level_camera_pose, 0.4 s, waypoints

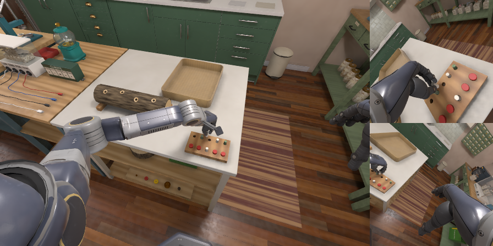R 349 306 206, 0 100 0, 27 0 96, 96, tips 15 -12 123, 21 106 124, 4 106 125, -13 107 122, -28 104 102. L 99 594 448, 1 100 1, -64 2 -77, 3, tips 14 -37 124, 24 -56 126, 6 -54 125, -10 -40 64, -21 -39 57. Camera 669, 0 77 64, 100 0 0
R587576302500600500527500596096t500500500i500500500m500500500r500500500l500500500 L525649362501600501436502423003t500500500i500500500m500500500r500500500l500500500

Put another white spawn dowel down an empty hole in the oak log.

L506640369510599510455514412000t502488496i498509497m500505498r500500496l501499497
